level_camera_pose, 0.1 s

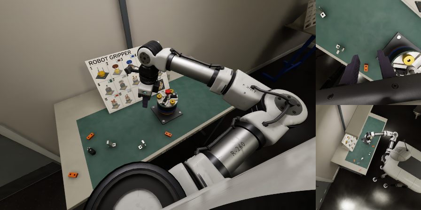R -51 437 375, -13 99 -3, 18 6 98, 36. Base. Head -21 51. Camera 1470, 0 78 63, 100 0 0
R487609344487599497518506598036 B500500500 E500500

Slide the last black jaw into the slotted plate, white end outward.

R474614335490599497525506597036
